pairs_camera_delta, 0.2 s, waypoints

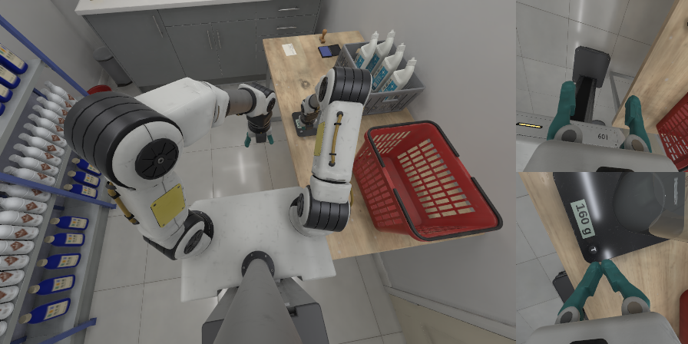R 241 -228 870, 16 17 97, 97 -19 -13, 0. L 4 -108 613, 0 39 92, 99 -13 6, 72. Camera 796, 0 -39 -92

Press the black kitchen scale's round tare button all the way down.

R: position x=+0 y=+12 z=-49 rotation rx=-0.5 ry=-0.2 rz=+0.1 grip=+40 | L: position x=+0 y=+0 z=+1 rotation rx=+0.1 ry=+0.0 rz=+0.0
